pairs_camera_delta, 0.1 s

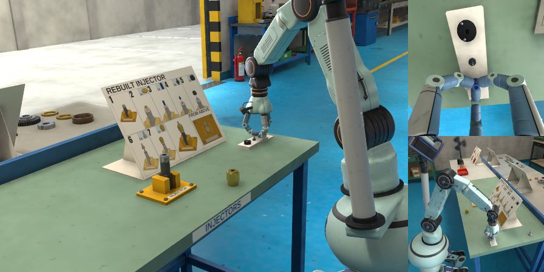R 201 0 1622, 5 95 30, -26 -28 92, 8, tips 0 -13 132, 11 6 132, -10 6 132. Base. Camera 1382, -4 -95 -31

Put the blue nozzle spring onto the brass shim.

position x=-2 y=-18 z=-8 grip=-8 thumb thumb_x=+0 thumb_y=+2 thumb_z=-1 index index_x=-4 index_y=-2 index_z=-2 middle middle_x=+4 middle_y=-2 middle_z=-3
